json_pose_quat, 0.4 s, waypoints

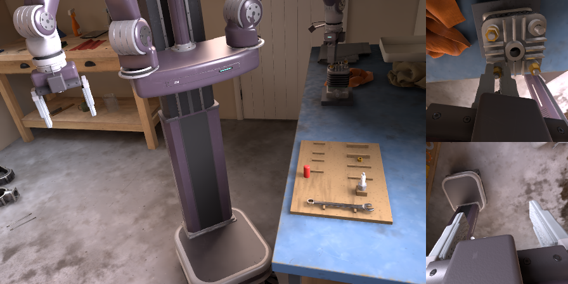R 300 -405 366, 0 0 -100, 0 -100 0, 94. L -36 633 173, 0 0 -100, 57 -82 1, 12. Base. Camera 1156 -324 706, -82 26 -51, 37 92 -13
{"right": {"position": [0.300, -0.405, 0.366], "rotation": [0.000, -1.000, 0.000, 0.000], "gripper": 0.094}, "left": {"position": [-0.036, 0.633, 0.173], "rotation": [0.003, 0.954, 0.299, 0.001], "gripper": 0.012}, "base": [0.000, 0.000, 0.000]}

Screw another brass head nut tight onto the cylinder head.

{"right": {"rotation": [0.000, -1.000, 0.000, 0.001]}, "left": {"position": [-0.035, 0.633, 0.173], "rotation": [0.002, 0.984, -0.176, 0.002], "gripper": 0.000}}
